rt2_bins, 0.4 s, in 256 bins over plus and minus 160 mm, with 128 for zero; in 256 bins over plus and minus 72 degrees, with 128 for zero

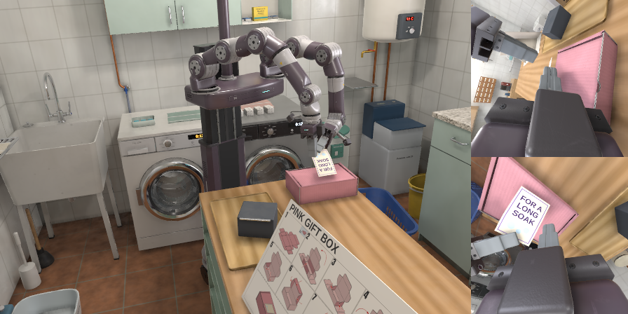R 563 -30 183, 7 2 -100, 43 -90 1, 0. L 518 41 162, 38 -88 -30, -42 12 -90, 0. Base. Camera 1511 -970 746, -78 49 -39, 55 83 -6

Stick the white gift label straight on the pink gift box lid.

0 150 156 129 128 127 125 255 126 129 126 129 127 124 255 128 128 128
